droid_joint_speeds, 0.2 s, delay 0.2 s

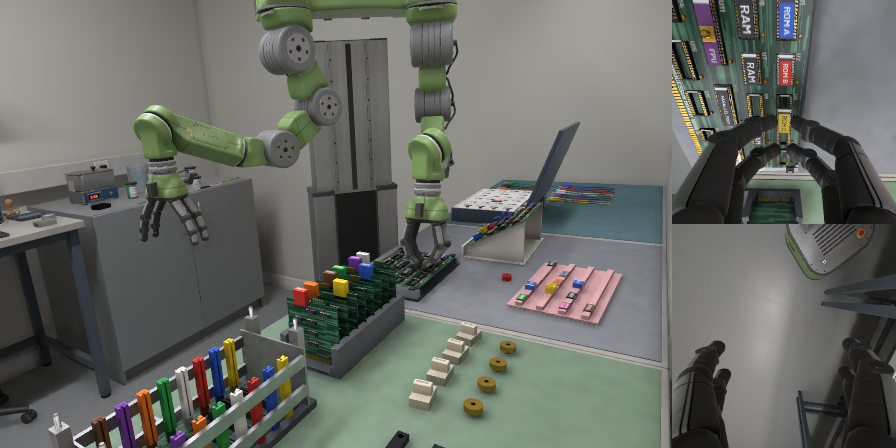R joints 65 -30 74 69 121 147 0, 228 -519 140, 0 0 -100, 57 82 0, 126, tips 18 -74 147, 18 74 147, -18 74 147, -18 -74 147. L joints -25 -19 30 98 137 128 24, 390 40 57, 9 -10 -99, 72 69 0, 13, tips 18 14 147, 18 -15 147, -18 -11 146, -18 11 146. Torso joints 820. Base. Camera 1348 -353 425, -95 19 -26, 21 98 -6

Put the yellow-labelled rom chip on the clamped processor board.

[0.00, 0.00, 0.00, 0.00, 0.00, 0.00, 0.00, 0.00, 0.000, 0.000, 0.000, 0.000, 0.000, 0.000, 0.000, 0.000, 0.000, 0.000, 0.000, 0.000, 0.01, -0.04, -0.03, 0.03, 0.03, -0.05, 0.04, 1.00, 0.000, 0.000, 0.000, 0.000, -0.005, -0.002, 0.000, 0.000, 0.000, 0.000, 0.000, 0.000, 0.000, 0.000, 0.000, 0.00]
